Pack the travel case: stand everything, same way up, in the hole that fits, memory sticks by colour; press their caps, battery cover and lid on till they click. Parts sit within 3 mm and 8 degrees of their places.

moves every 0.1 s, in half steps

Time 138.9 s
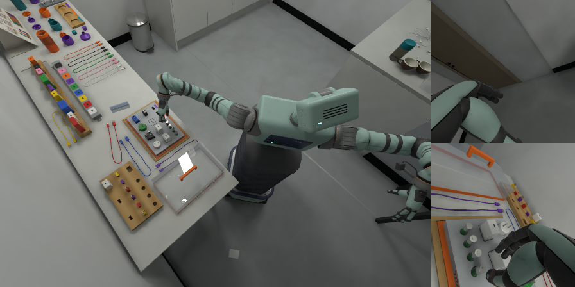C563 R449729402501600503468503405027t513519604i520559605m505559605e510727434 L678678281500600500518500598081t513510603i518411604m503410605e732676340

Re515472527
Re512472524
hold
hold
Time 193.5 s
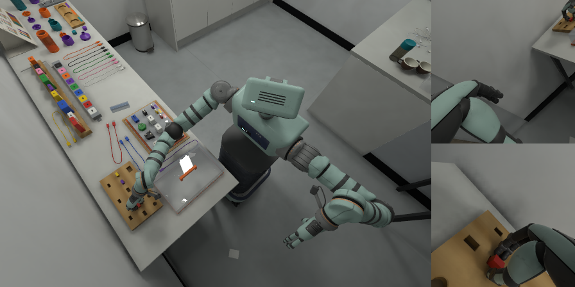C563 R426746289500600500424500434019t513522605i520553606m506555605e464716375 L582678259500600500572500569081t513510603i518411604m503410605e660676275

Rt500505500i500493499m500494500
R501496504t500505500i500492499m500494500
Rt500505500i500493500m500494500
Rt500505500i500496500m500494500
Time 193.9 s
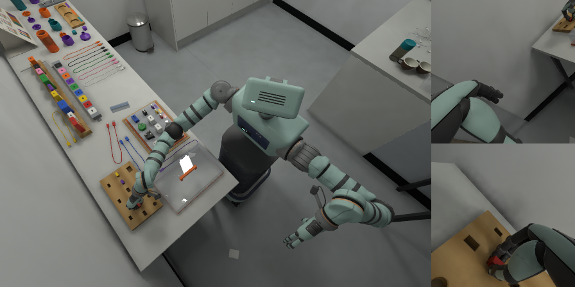C563 R426746289500600500424500434008t513527605i521547607m506549606e464716375 L582678258500600500572500569081t513510603i518411604m503410605e660676275

Rt499500500i499500499m500494500
Rt500504499i499494498m499498499
Rt500510496i498493497m499497497
Rt501515495i498491497m499496497
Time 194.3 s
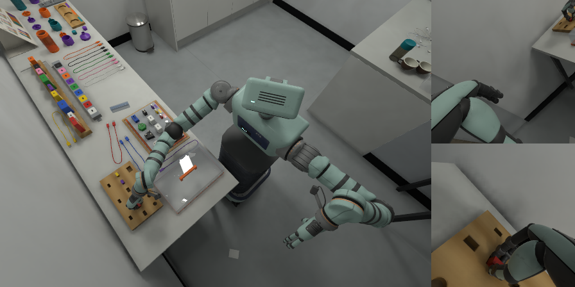C563 R426746289500600500424500434006t513527605i520546606m505547605e464716375 L582678258500600500572500569081t513510603i518411604m503410605e660676275

hold
hold
hold
R499496506m500495497
hold
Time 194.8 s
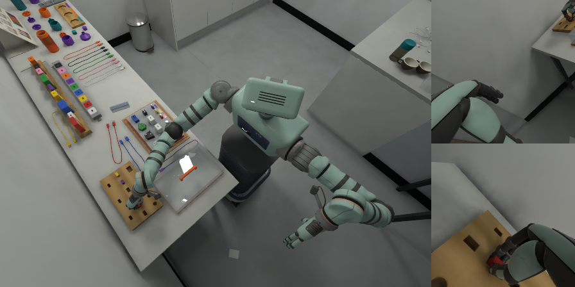C563 R426746289500600500424500434006t513528604i520546606m505547605e464716375 L582678258500600500572500569081t513510603i518411604m503410605e660676275

R501496504
hold
hold
R500474525
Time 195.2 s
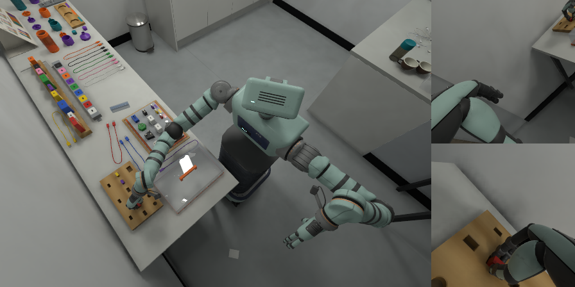C563 R426746289500600500424500435006t513528604i520546606m506547605e464716375 L582678258500600500572500569081t513510603i518411604m503410605e660676275

R500452551
R502452586
R502460615
R502470629e474522609
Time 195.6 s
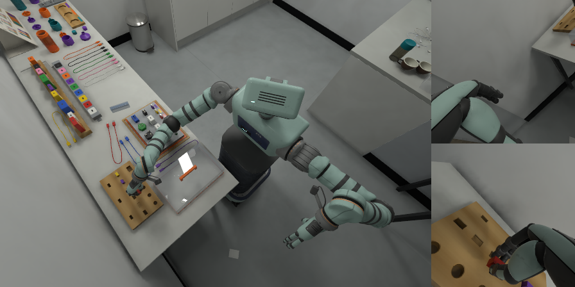C563 R426737306499600500424499435006t512528604i520545606m506547605e459720389 L582678259500600500572500569081t513510603i518411604m503410605e660676275

R504476631
R506480632
R506484632
R507486634
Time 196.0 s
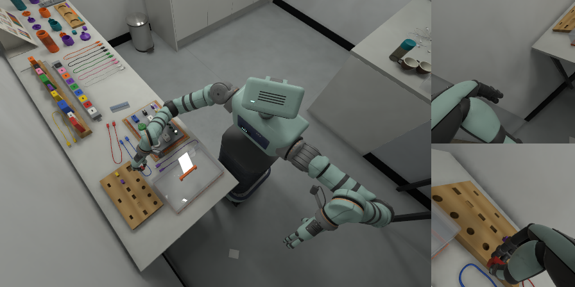C563 R427733334499600499424499434006t512528604i520545606m506547605e456722416 L581678259500600500572500569081t513510603i518411604m503410605e660676275

R511486633
R513488633501498498500e525488624
R513490633e539492620
R514490630e552494615
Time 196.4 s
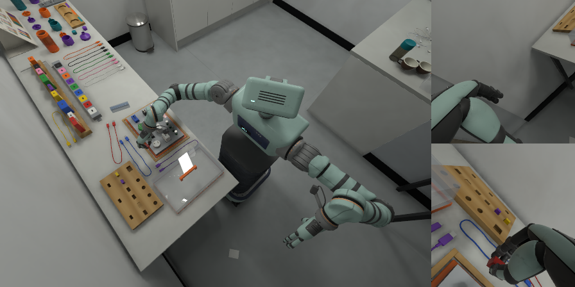C563 R430731363500600499425499434006t512528604i520545606m506547605e462721443 L581678259500600500572500569081t513510603i518411604m503410605e660676275

R516492630e562498607
R517494632e574506598
R519498631502500500500e585518583
R520500631e592526569
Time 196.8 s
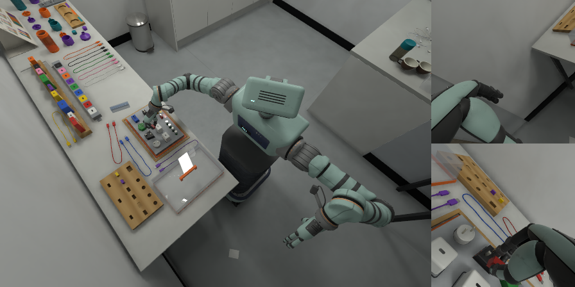C563 R434730391500600499425499434006t512528604i520545606m506547605e479723464 L581678259500600500572500569081t513510603i518411604m503410605e660676275

R521506624e593528554
R518514601t503513496i498491496m499495498e578526535
R515520571
R507514539
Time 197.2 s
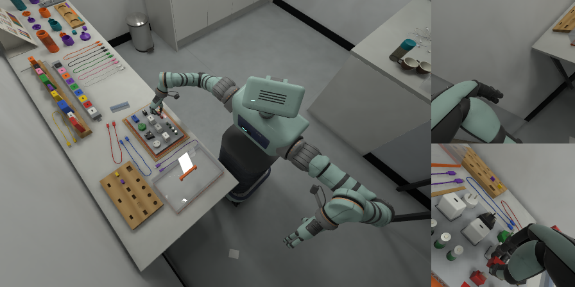C563 R437733412500600499425499434006t512528604i521545606m505547605e497729472 L581678259500600500572500569081t513510603i518411604m503410605e660676275

hold
hold
hold
R502498501
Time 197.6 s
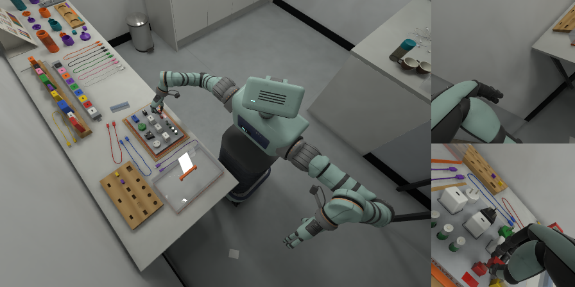C563 R438734414500600500425500434006t512528604i521545606m505547605e498730473 L581678259500600500572500569081t513510603i518411604m503410605e660676275

hold
R502498500
hold
R502498500
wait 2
R504504499498504500500
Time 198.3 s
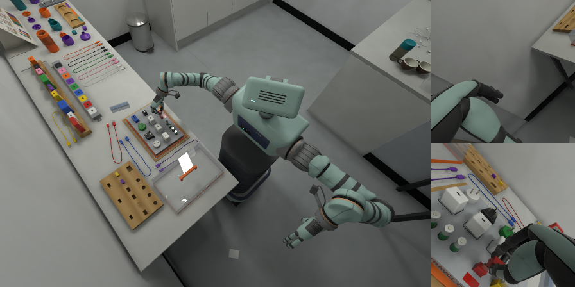C563 R438734414500600500425500434006t512528604i521545606m505547605e498730473 L581678259500600500572500569081t513510603i518411604m503410605e660676275

R504510499496510501500
R502512500
R502512500
R502510501
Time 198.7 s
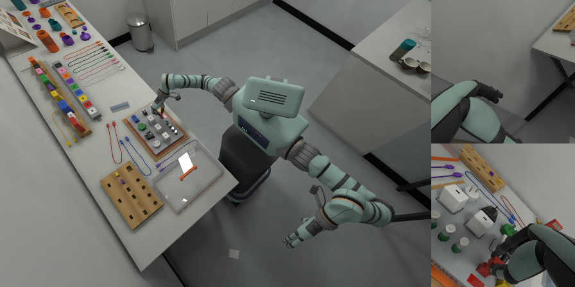C563 R438737413500600498422499437006t512528604i521545606m505547605e500733471 L581678259500600500572500569081t513510603i518411604m503410605e660676275

R500508502
R500508502
hold
hold
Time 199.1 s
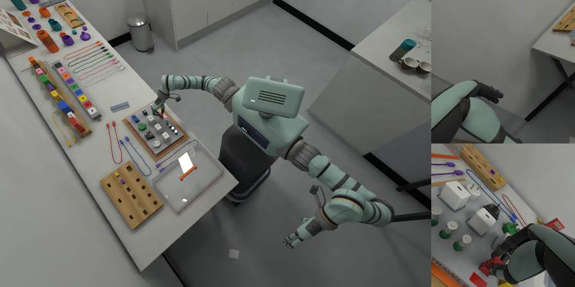C563 R438738413500600498422499437006t512528604i521545606m505547605e501734471 L581678259500600500572500569081t513510603i518411604m503410605e660676275

hold
Rt505524490i496486494m500491495
R502498501t507536480i494479490m499484491
R500502502t508541474i492477487m499481488
R500508502i491477487
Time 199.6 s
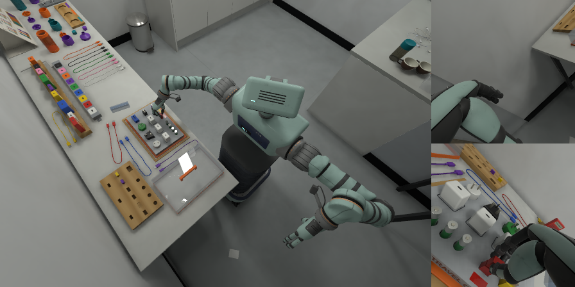C563 R438739413500600498422499437004t513529604i521545606m506547605e501734471 L581678259500600500572500569081t513510603i518411604m503410605e660676275

R500510502i492475486
R499514504
R497518505e511522485
R495522505500500500500e510522483
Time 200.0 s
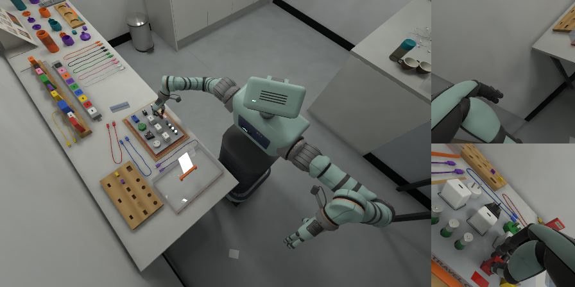C563 R438740413499600498422498437003t513529604i521545606m505546604e502736469 L582678258500600500572500569081t513510603i518411604m503410605e660676275

Rt506540475i493476487m499481488
hold
hold
R499510504t505532483i495482491m499485492
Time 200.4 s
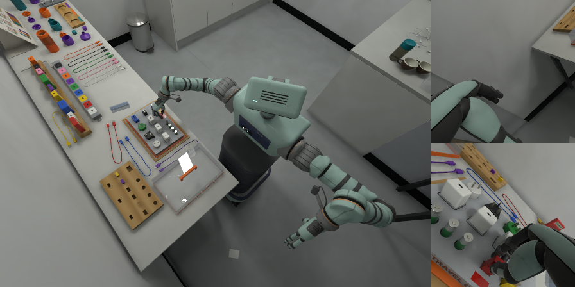C563 R438740413499600498422498437003t512529604i520545606m505546604e502736469 L582679258500600500572500569081t513510603i518411604m503410605e660676275

R502502501t501512496i498494498m500495498
R502500501t500499500i500501500m499500500
R505500503t500499500i500501500m500501500
R505498503t500499500i500502500m500502500
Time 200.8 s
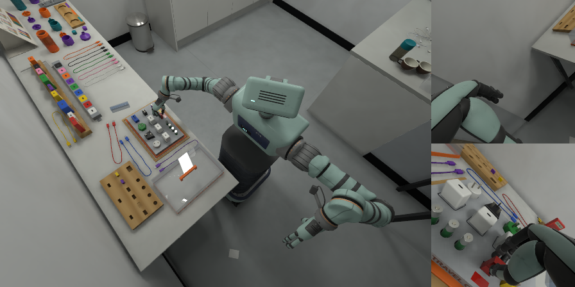C563 R438740413499600498422498437008t512527604i520546606m505548605e502735470 L581678259500600500572500569081t513510603i518411604m503410605e660676275

R503492503t500499500i500502500m500502500
R502472500t500496499i500506499m500506499
R497454488t501490500i499514498m500511500
R486452458t501487500i500516499m500515500e436460499
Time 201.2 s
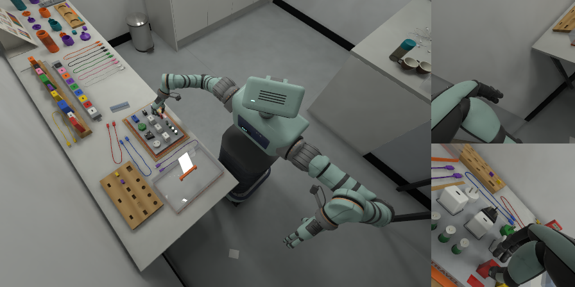C563 R438735412499600498422498437017t512523604i520552606m505554604e499731472 L581678259500600500572500569081t513510603i518411604m503410605e660676275

R475458428t501491501m500510501e413460477
R465468402500498500500t500496500e400458460
R458480384e398460440
R457490379e404470424
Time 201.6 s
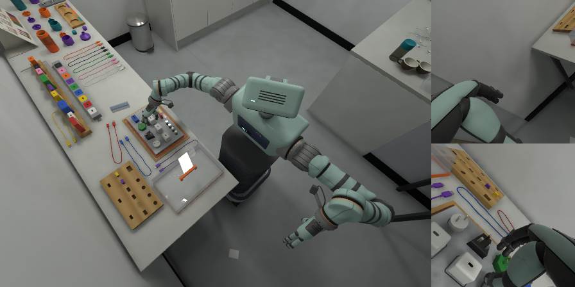C563 R430728392500600499423499436037t513515604i520564605m505563605e477721464 L581678259500600500572500569081t513510603i518411604m503410605e660676275

R457496379498498500500e415480409
R457500377e426492396
R456502375499498502500e440504385
R456508375499496502500e452512376
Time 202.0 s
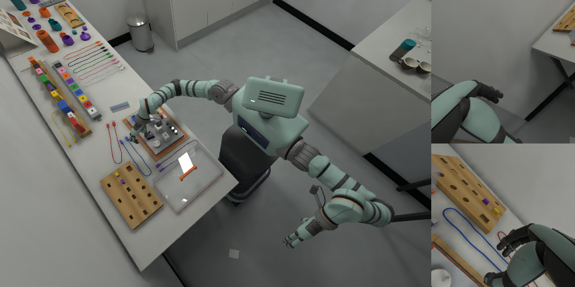C563 R420729365500600500423500436037t513515604i520565605m505564605e460718442 L581678259500600500572500569081t513510603i518411604m503410605e660676275

R458510374e468512372
R458514374498498500500e478510370
R461516376e488502371
R461522378499496502500e497496373
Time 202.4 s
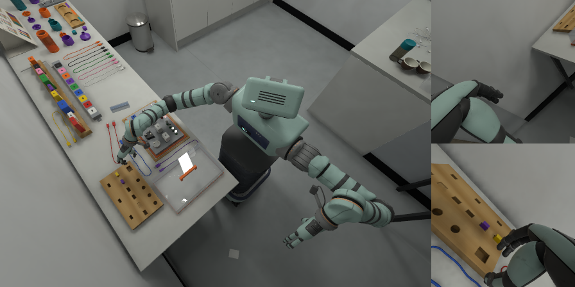C563 R410732338501600500424501435037t513515604i520565605m505564605e455719415 L581678259500600500572500569081t513510603i518411604m503410605e660676275

R462526382
R470532406
R481532437
R493520469499498502500
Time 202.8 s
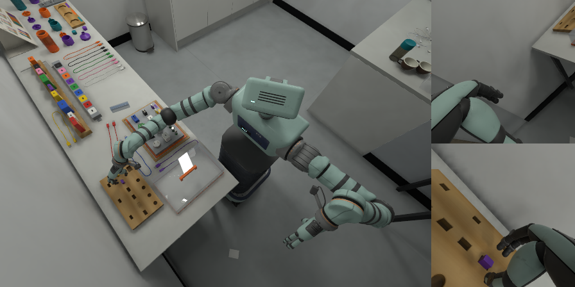C563 R402739317501600500425501434037t513515604i520565605m505564605e456716394 L581679258500600500572500569081t513510603i518411604m503410605e660676275

hold
hold
hold
R500506502t500503500i500497500m500497500
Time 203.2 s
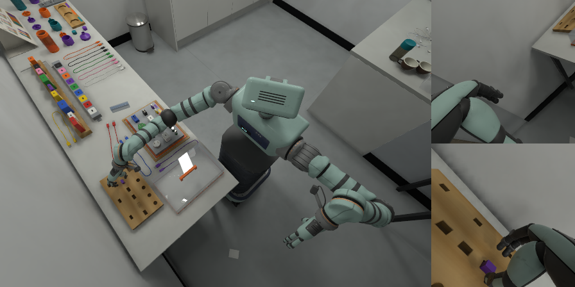C563 R402740316500600500426500433037t513515604i520565605m505564605e456716393 L582678259500600500572500569081t513510603i518411604m503410605e660676275

R499512504t500505500i500495500m500495500
R499518504
R499520504500502500500t500504500i500495500m500495500
R501516504t500504500i500495500m500495500
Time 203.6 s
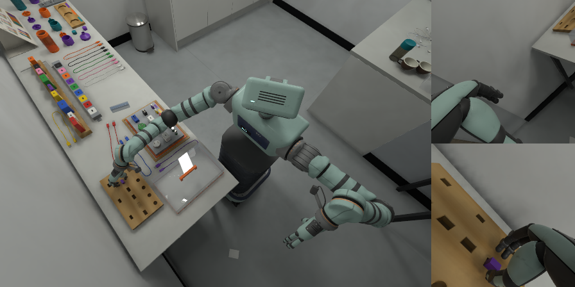C563 R402744316500600500425500434027t513519604i520559605m505558605e457717394 L581678259500600500572500569081t513510603i518411604m503410605e660676275

R500510502i500495500m500495500
R500504502t500503500i500495500m500495500
Rt500503500i500495500m500495500
Rt500504500i500495500m500495500
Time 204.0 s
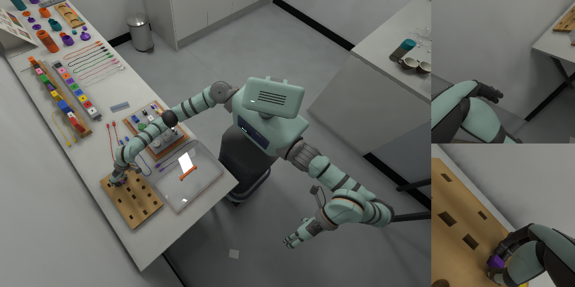C563 R402746317500600500425500434017t513523604i520553605m505552605e457718394 L581678259500600500572500569081t513510603i518411604m503410605e660676275

Rt500504500i500495500m500495500
Rt500504500i500495500m500495500
Rt500504500i500495500m500495500
Rt500504500i500495500
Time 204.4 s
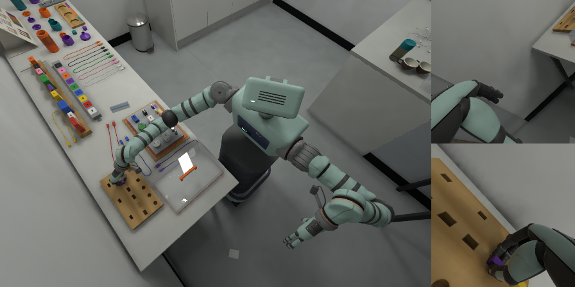C563 R402746317500600500425500434008t513526605i521548606m505547606e457718394 L581678259500600500572500569081t513510603i518411604m503410605e660676275

Rt500501500i499499500m500499499
Rt500506498i499498499m500497498
Rt501510497i498496498m500495497
Rt501513496i499494498m500493497
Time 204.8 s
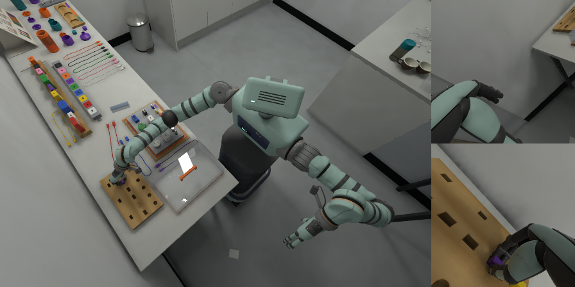C563 R402746317500600500425500434007t513528604i520547606m505547606e457718394 L581678259500600500572500569081t513510603i518411604m503410605e660676275

Ri499494498
Ri499493498m499493497
R501494504
hold
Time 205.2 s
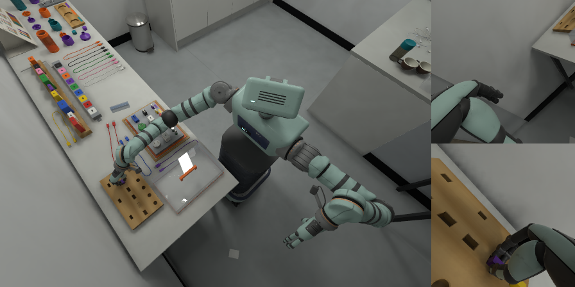C563 R402746317500600500425500434006t513528604i520546606m505547606e457718394 L581678259500600500572500569081t513510603i518411604m503410605e660676275

hold
hold
R503480512
R504462526
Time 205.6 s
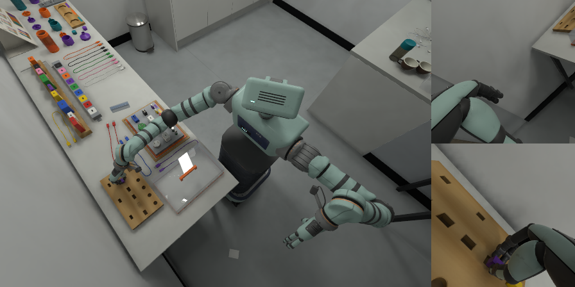C563 R402743318500600500425500434006t513528604i520546606m505546605e456718395 L581678258500600500572500569081t513510603i518411604m503410605e660676275

R508458553
R515464581
R518468605
R520472619
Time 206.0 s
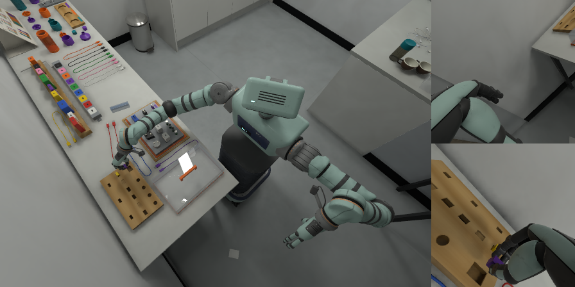C563 R405736337499600499425499434006t513528604i520546606m505546605e455720410 L581678259500600500572500569081t513510603i518411604m503410605e660676275

R521476624
R523480626
R524482628
R522484628
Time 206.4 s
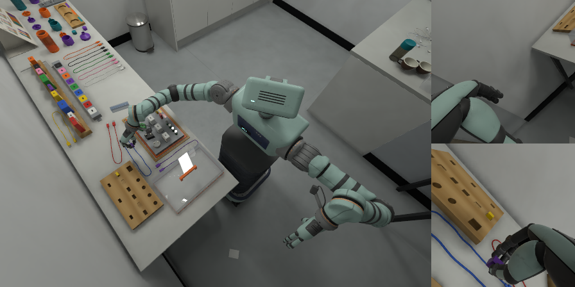C563 R410732364499600499425499434006t513528604i520546606m505546605e458719436 L581678259500600500572500569081t513510603i518411604m503410605e660676275

R522486626e541490605
R524488628e552496597
R524490628502498500500e560500589
R522492628e566504579
